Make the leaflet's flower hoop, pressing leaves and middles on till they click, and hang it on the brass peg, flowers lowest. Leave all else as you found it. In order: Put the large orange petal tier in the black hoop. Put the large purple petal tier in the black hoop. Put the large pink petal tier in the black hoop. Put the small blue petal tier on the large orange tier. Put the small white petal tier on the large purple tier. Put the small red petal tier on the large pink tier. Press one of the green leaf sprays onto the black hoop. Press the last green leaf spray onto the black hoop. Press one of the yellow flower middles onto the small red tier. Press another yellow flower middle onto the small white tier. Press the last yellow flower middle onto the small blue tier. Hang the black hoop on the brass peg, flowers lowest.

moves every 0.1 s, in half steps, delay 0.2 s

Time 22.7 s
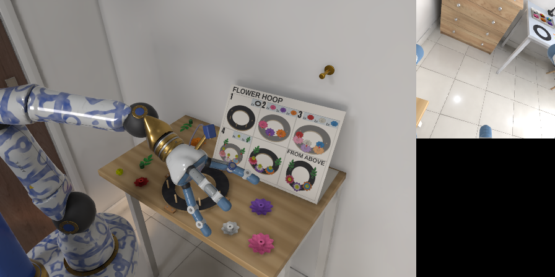C534 R502617359568547443432509427142t500418647i571541647m429541647e380577399

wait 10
R500496500
R500484500e500486500
R500470500e500468500
R500458500e500458500
R500450500e499458499
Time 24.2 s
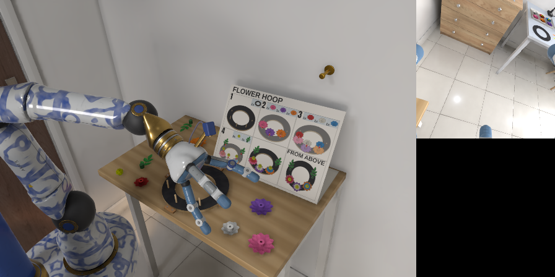C534 R502614359568547443432509427142t500418647i571541647m429541647e380577399

R500450500e499458499
R500452500e500458500
R500456500e500458500
R500460500e500458500
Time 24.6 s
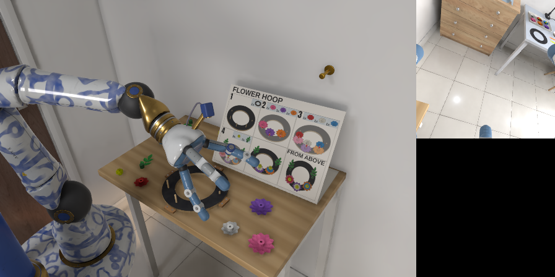C534 R502604359568547443432509427142t500418647i571541647m429541647e379568399

R500458500e500458500
R500458500e500458500
R500460500e500458500
R500458500e500458500
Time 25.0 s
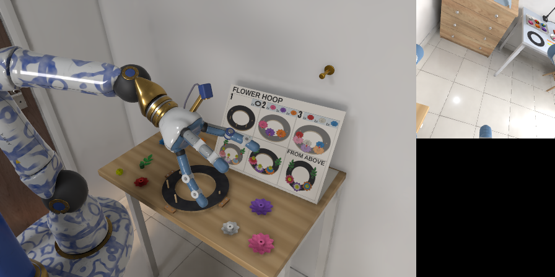C534 R502594359568547443432509427142t500418647i571541647m429541647e379556399

R500460500e501458501
R500472500e503458503
R501486501e501474501
hold
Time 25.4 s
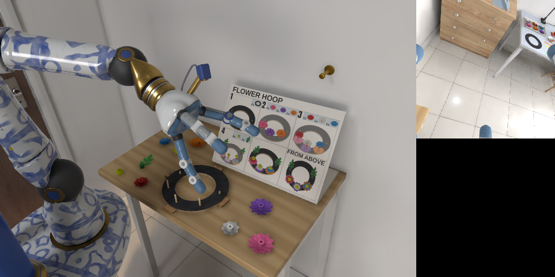C534 R502586359568547443432509427142t500418647i571541647m429541647e379549399

R500500500
hold
hold
hold
R501498499
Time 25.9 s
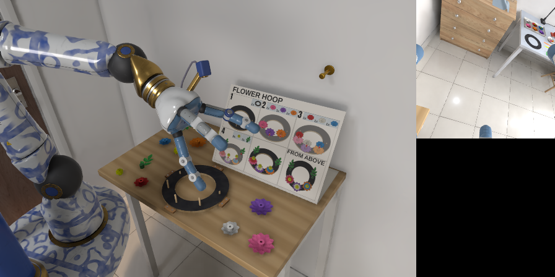C534 R502585359568547443432509427142t500418647i571541647m429541647e380546399

R503498497494498500500
R506496495487496501500
R510496491482494500500
R515494489476490500500
R519496491470486503500
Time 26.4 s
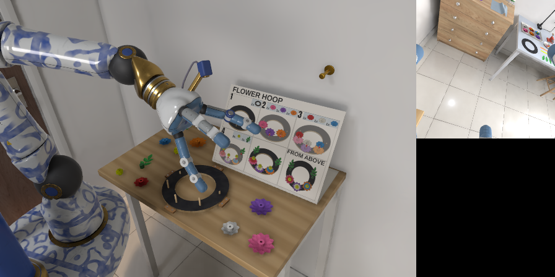C534 R504585358569542441434503425142t500418647i571541647m429541647e381546400

R523498498466482504500
R527502506463476506500
R529510514461472508500
R528522523460468512500
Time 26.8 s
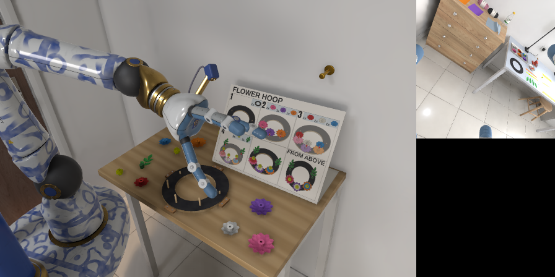C534 R509584357576530442445481418142t500418647i571541647m429541647e383545401

R527534533461464516500
R522548542462460521500e514498504
R524570572463448531500e518498505
R528606660460420549500e527496503
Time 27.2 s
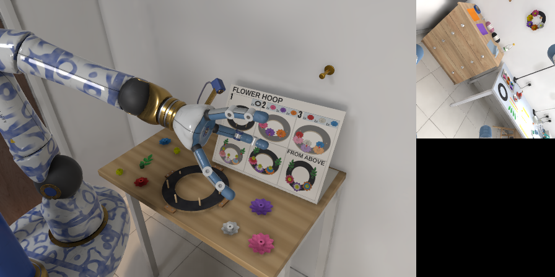C534 R514589363585524453467456417142t500418647i571541647m429541647e386545400

R512634744464396565500e534496499
R475630769475394568500e538498498
R440606739484408566500e538498498
R414584689484426563500e537498499
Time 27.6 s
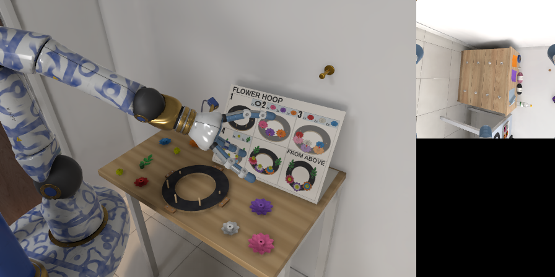C534 R518614403586551498537435434142t500418647i571541647m429541647e392544401

R407566642481442557500e535500503
R408554601476452548500e532500509
R419542565474462540500e526500511
R434528540477472531500
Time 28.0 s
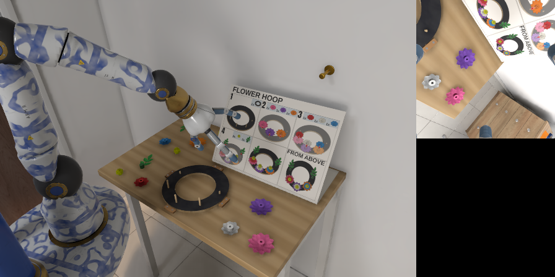C534 R500633440551583523585456473142t500418647i571541647m429541647e400544402

R452516524482480522500
R471508513488488513500
R487504506
hold
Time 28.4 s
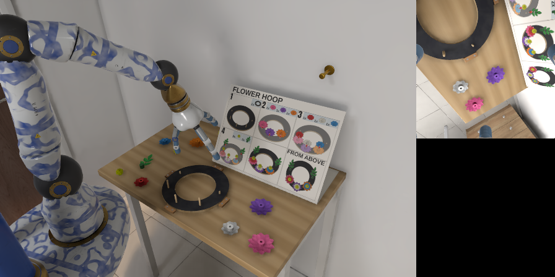C534 R486640447529595515596471497142t500418647i571541647m429541647e404544405

hold
hold
R499510520498500504500t500503500i497498500m503498500
R498522545497500505500t500509500i492496500m508496500
R496536571495500507500t500512500i490494500m510494500
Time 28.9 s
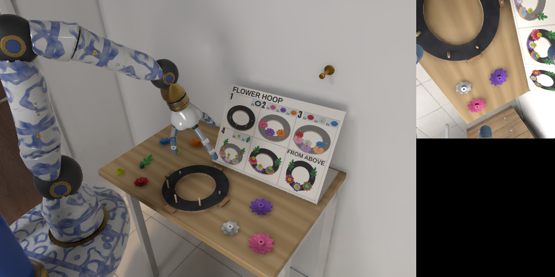C534 R486640447528595515596472497142t500418647i571541647m429541647e404544405

R494544586495500507500t500511500i491495500m510495500
R492548596495500510500t500508500i491495500m509494500
R493550597495500510500t500506500i491495500m509494500
R493550597497498508500t500505500i491494500m509494500
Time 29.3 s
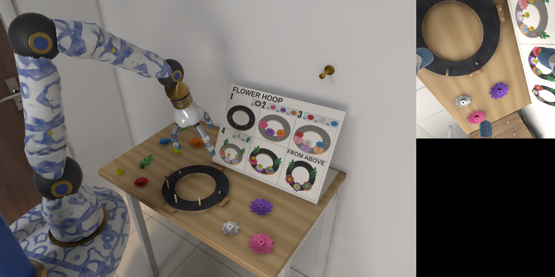C534 R485648464522597511598478498122t500431647i560535647m440535647e418547415

R492550596497498508500t500505500i491494500m510495500
R493550597497500508500t500506500i491494500m510495500
R493550597498500510500t500508500i490495500m510495500
R493550597498500510500t500508500i490495500m510494499
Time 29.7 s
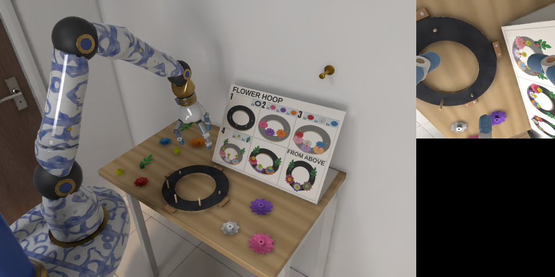C534 R483658482516599507599484500104t500437647i551529647m450529647e428553427

R493550597497500508500t500509500i490495496m510494495
R493550597497500508500t500508500i490494492m510494491
R493550597497500508500t500508500i495497495m505497494
R495550593497500508500t500509497i496498494m503498495
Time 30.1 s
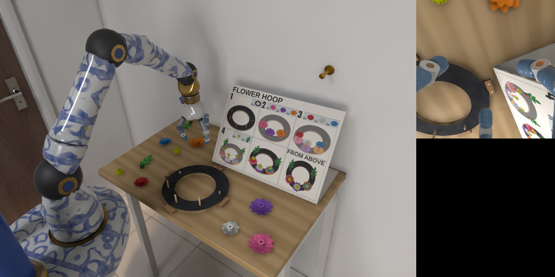C534 R481670506507600503600493500076t500448647i537522645m464521644e438569448

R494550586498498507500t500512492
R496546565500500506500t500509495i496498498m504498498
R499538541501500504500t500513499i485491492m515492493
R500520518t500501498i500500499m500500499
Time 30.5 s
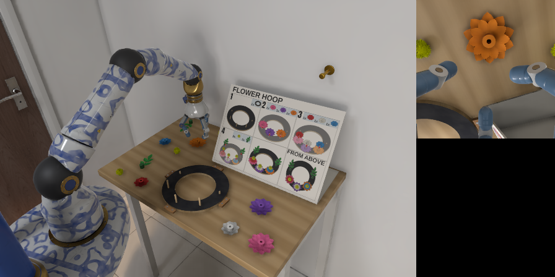C534 R480680523502600500600498500061t500458644i532519639m468518638e442584459

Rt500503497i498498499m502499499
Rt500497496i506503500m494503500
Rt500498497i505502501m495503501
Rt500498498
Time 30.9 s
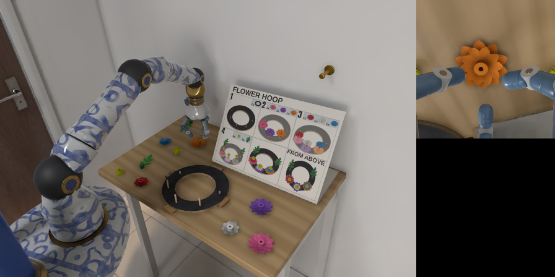C534 R479685529500600500600500500048t500466640i527516636m474515636e443591464

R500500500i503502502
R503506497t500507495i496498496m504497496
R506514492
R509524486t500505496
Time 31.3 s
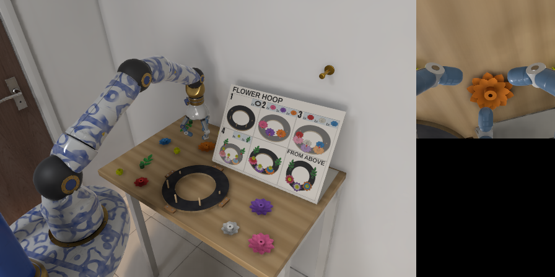C534 R479685529500600500600500500056t500464637i531518637m469518636e443591463

R511532482i497498499m504498499
R512534484t500499500i495498500m504498500
R509532489m504498500
R503526495t500501500i495498500m504498500
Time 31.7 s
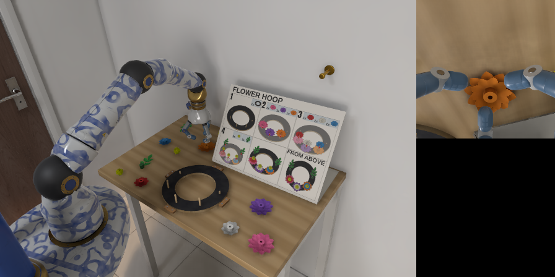C534 R482691526500600500600500500043t500470632i526515633m475514632e445593463

R500520497t500502500i496497500m504498500
R499518499t500503500i496497500
Rt500506500i496497500
Ri495497500
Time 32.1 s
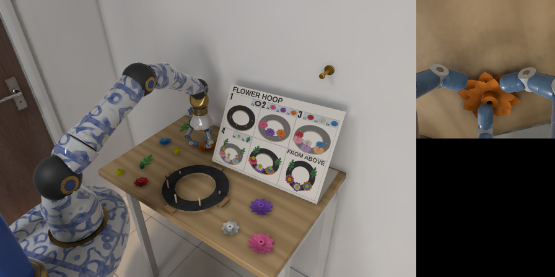C534 R483695524500600500600500500036t500471633i521513633m479512630e446594463

Rt500505500m501500504
Rt500504500i495498500
Rt500504500i495497500m497502504
Rt500504500
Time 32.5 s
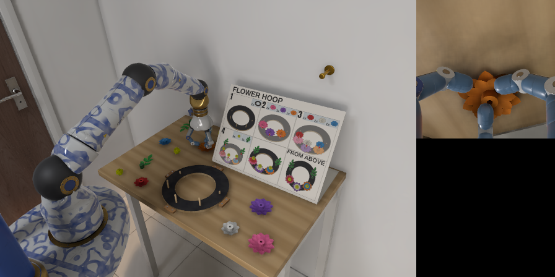C534 R483695524501600500600499500027t500477633i516509633m480511629e446594463

Rt500504500i496497500
R499512501t500504500i496497500
Rt500504500i496497500
Rt500504500i495498500
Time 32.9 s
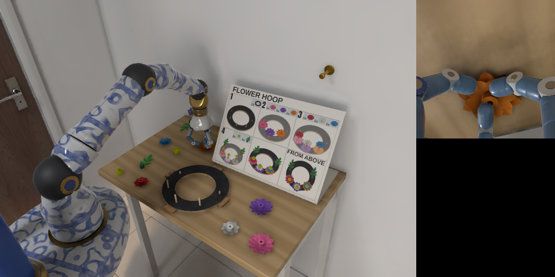C534 R483695524500600500600500500020t500481633i511507633m482511628e446594464

Rt500504500i495498500
Rt500504501i496498500
Rt500493500i511506499m501499505
R500510500t500484500i518510499m496502506
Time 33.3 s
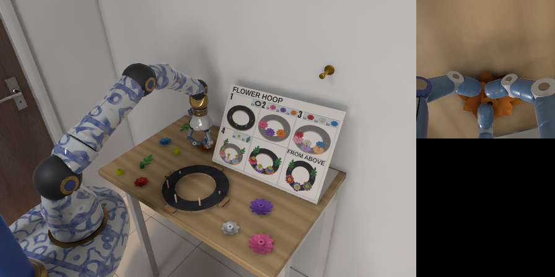C534 R483695524500600500600500500013t500486632i506504633m481511628e446594464

R499506501t500475499i522512500m489506507
R497504503t500479504i519511505m482511512
R497496500t500490504m479513512
R500478497t500499504m478513512
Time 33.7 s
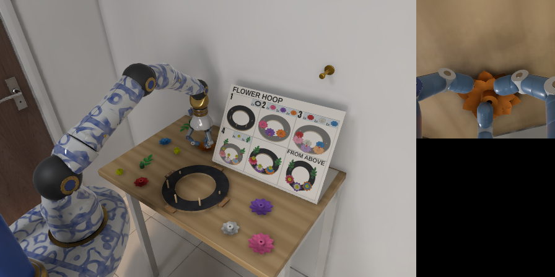C534 R483695524500600500600500500031t500473632i519511632m481510629e446594463

R502460496500504500500m479513509
R502444496500512500500m491505503
R499442490500520500500m505497498
R499466487500528500500m510494496
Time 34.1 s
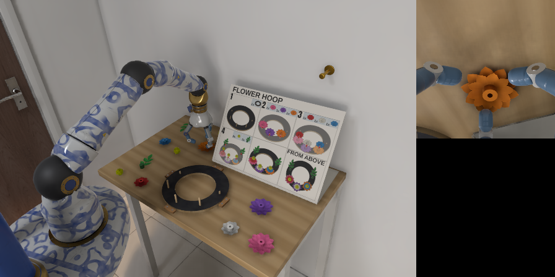C534 R482688524500600500600500498064t500464637i531518637m459524642e444589462

R498492486499534501500
R499504487499536501500
R499508490500534500500
R500510492500532500500
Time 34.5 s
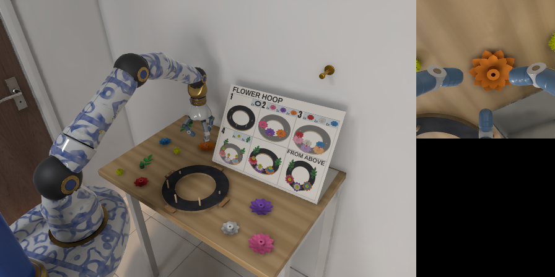C534 R482682522500600500598500479057t500465637i531518637m467519638e443585460

R499512493500530500500
R500510494500524500500
R500506497500516500500
hold
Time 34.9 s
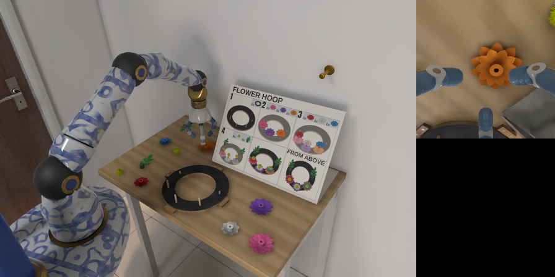C534 R482685520500600500589500454056t500464637i531518637m468519638e441585461

hold
hold
R504510502t500502498i496498496m504498496
R510520502t500504496i495497496m505497495
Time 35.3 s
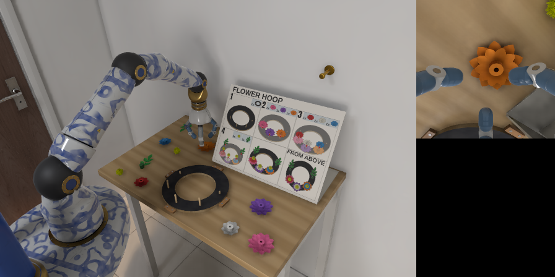C534 R482685520500600500586500450056t500464637i531518637m468519638e441585461

R515530505t500504496
R517534504i496498499m504497498
R513534502i497498499m504498499
R507528502t500501500i495497500m505497500
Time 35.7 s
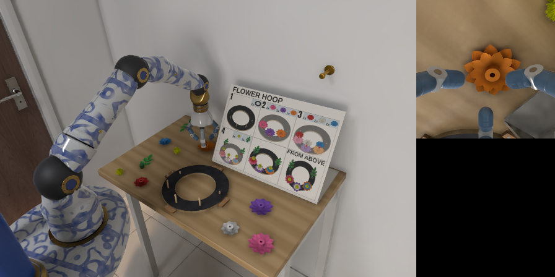C534 R484689520500600500586500450048t500468633i527516633m472516633e443588462

R503520500t500502500i495497500m505497500
R500516500t500503500i495497500m504497500
R500512500t500503500i496498500m504498500
Rt500503501i496498501m504498501
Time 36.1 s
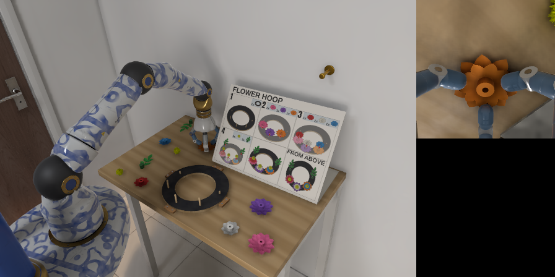C534 R486695521500600500586500450038t500470632i521512632m478513632e444593464

Rt500505501i496498501
Ri496498500m503498501
R501510499499500499500t500504501i496497500m503498501
Rt500504501i496497500m504498501
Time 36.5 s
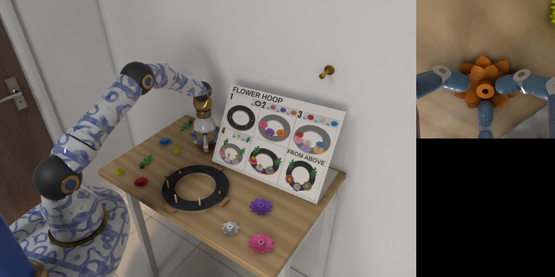C534 R486695521500600500587500450029t500473632i517510632m482510632e445593464

Rt500504501i501500500
Rt500504501m504498501
Rt500504501m504498501
Rt500499500i500500501m500500501
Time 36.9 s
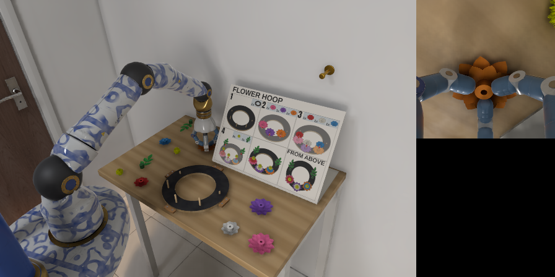C534 R486696521500600500586500450019t500480632i514508632m486507632e444593464

Rt500504498i492496496m506496496
R499504499t500509494i485492490m512493490
R499484499t500513491i481490485m517491485
R497458497500498500500t500513492i483490487
R491434487500494500500
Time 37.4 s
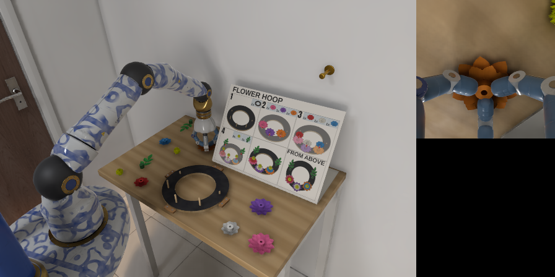C534 R486695521500600500586500450015t500482631i513508631m489506632e444592464

R483428469500488500500
R476452441499478501500t500512492i483490486
R476482414499468501500e496434442
R491498400499464501500
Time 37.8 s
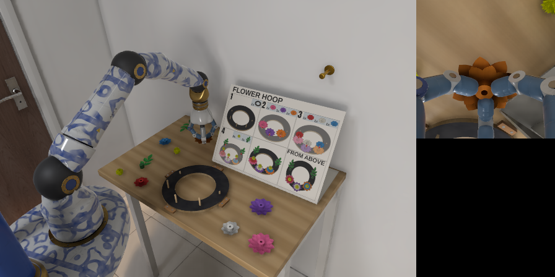C534 R483682514501600500591499458015t500482631i513508631m489507632e441580457

R506498396500464503500
R513498394500464503500
R513500394500464500500
R513500394500464500500
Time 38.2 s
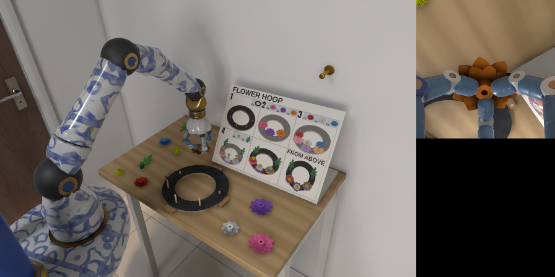C534 R483682492500600501599500484015t500482631i513508631m489507632e442569443

R513500394499464501500
R514500393499464501500
R514498396499464501500
R514498396499464501500
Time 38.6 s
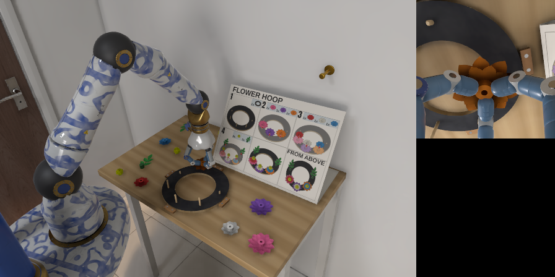C534 R485682472501600501600499508015t500482631i514508631m489507632e443563433

R513500397499464501500
R513500400500466500500
R512500406500468500500
R510504427500474500500
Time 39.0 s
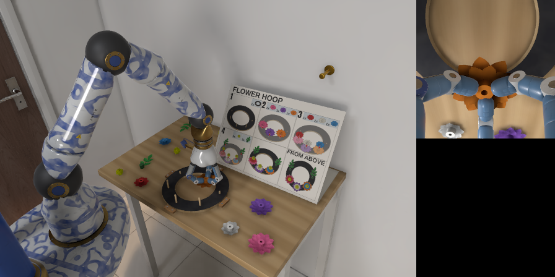C534 R488682446500600501593500537015t500482631i514508631m489507632e444558417

R507506451499482501500e509500471
R503506476e507500483
hold
R500500500499500499500
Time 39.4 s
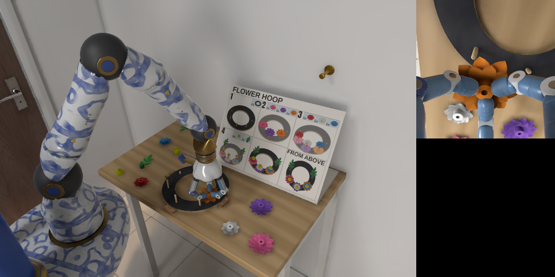C534 R490683435500600500587500550015t500482631i514508631m489507632e444558411

hold
hold
R478500506
R458502513
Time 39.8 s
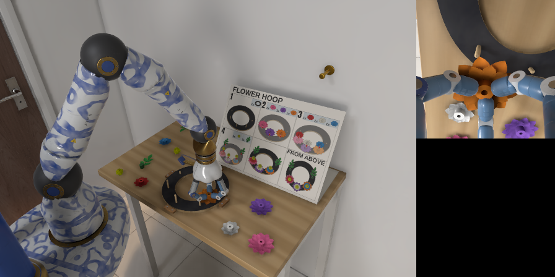C534 R490683435500600500586500550015t500482631i514508631m489507632e445558410

R460508512
R474514507
R487518504
R496518501
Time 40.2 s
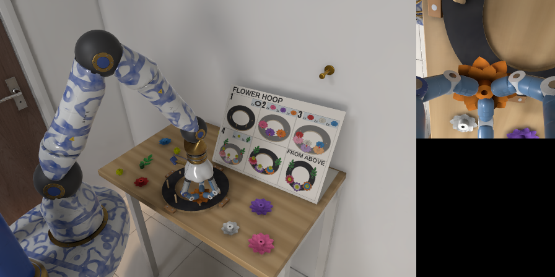C534 R483685437501600500586499550015t500482631i514508631m489507632e442556412

hold
R500504500
hold
hold
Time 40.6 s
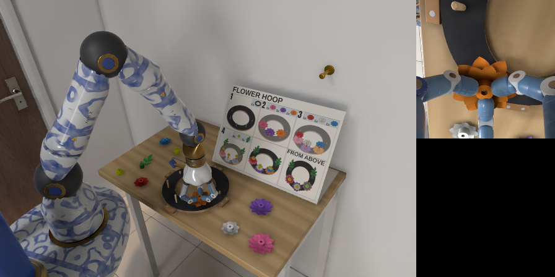C534 R482688437500600500587500550015t500482631i514508631m489507632e444557413

R500512500
R500528500
R500532500
R500528500
R499516499
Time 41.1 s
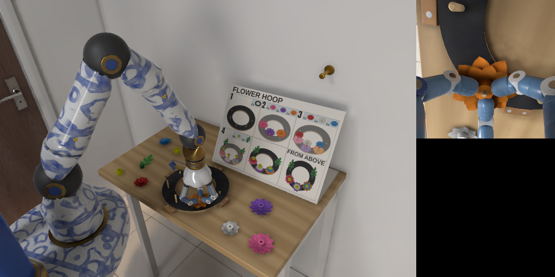C534 R482692437500600500586500550015t500482631i514508631m489507632e447560415

hold
R500502500
hold
Rt500509495i486492490m513493490
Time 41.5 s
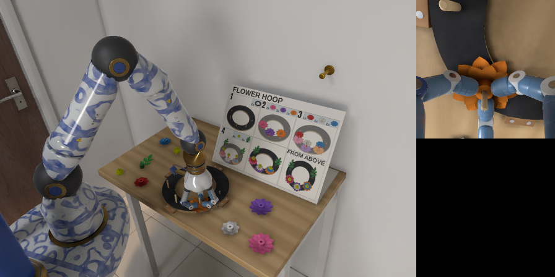C534 R482694437501600500586499550015t500482631i514508631m489507631e448561415

Rt500503498i495497497m505497497
Rt500499500i501500500m499500500
Ri501501500m499501500
Rt500498500i502501500m498501500
Rt500497500i502501500m498502500
Rt500494501i506503501m493504501
Rt500487501i512507501m485509501
Rt500483503i516509501m481510501
Rt500483504i516509502m482510502
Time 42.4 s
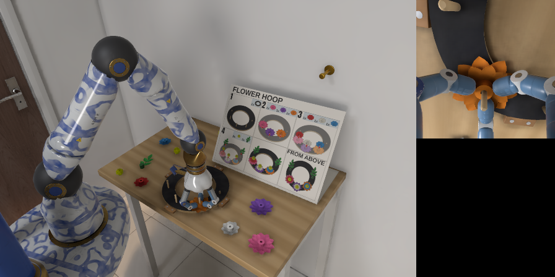C534 R482694437501600500586499550022t500479631i516509631m486509631e448561415

Rt500487503i513508502m485508502
R499502499t500495502i506504502m494504502
R499496499t500502502i497499501m504498501
R500480500t500508500i490494498m511494498
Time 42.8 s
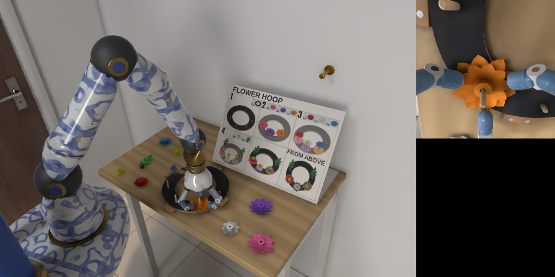C534 R482693437500600500587500550056t500464632i531518631m468518631e448561415

R506460500t500510498i486492496m514492496
R527448497
R553450493t500498501i504502503m496502503
R577470490i507504504m493504504
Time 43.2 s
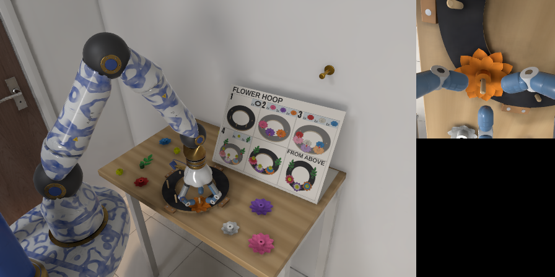C534 R484686437501600500587499550032t500474631i520511629m480512629e444557413

R593490490
R600500489t500498500
R600500489e555542486
R598500487501500499500e555546486
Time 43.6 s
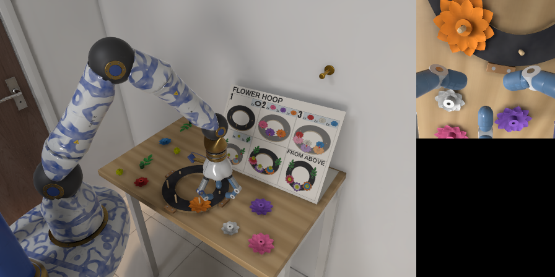C534 R500682435500600500587500550044t500469633i526515633m474515632e448560411

R598504487e551548492
R593514487
R583522490
R563526492
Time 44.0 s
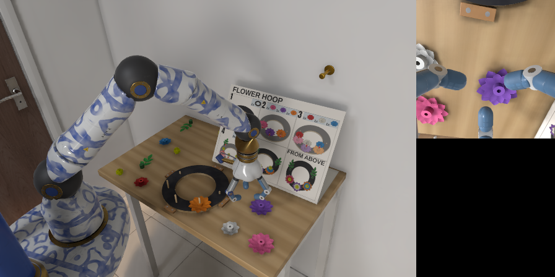C534 R521682432499600500586500550046t500469632i526515633m473515633e460570408

R540524494
R519514497
R506506500500502500500
hold
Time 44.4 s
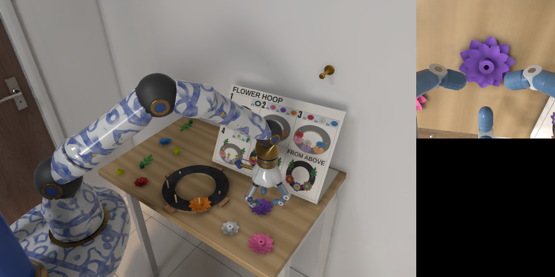C534 R533688430500600500587500550046t500469632i526515633m473515633e469581408

hold
R493506504t500501500i497499500m502499500
R488514508500498497500t500504500i496498500m504498500
R488522508i496497500
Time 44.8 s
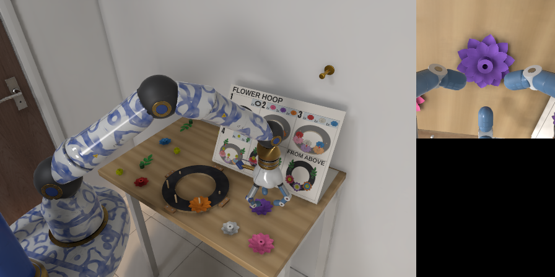C534 R533688430499600500587501549046t500469632i526515633m473515633e469582408

R488526508i496497500m504497500
R491526505t500505500i496497500m504497500
R494522503i495498500m504497500
R499518501t500504500i495498500m504498500
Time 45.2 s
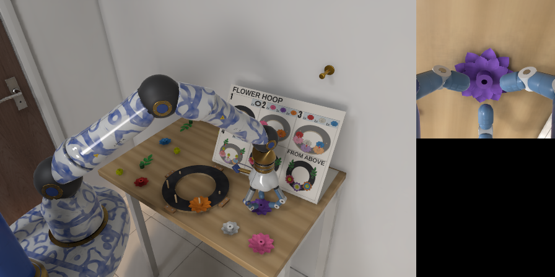C534 R531694432500600500587500550035t500473632i521512633m478512633e470583410

R499514501t500503500i495498500m504498500
Rt500503500i496498500m504498500
R500508500t500503500i496498500
Rt500503501i496498501m503498502
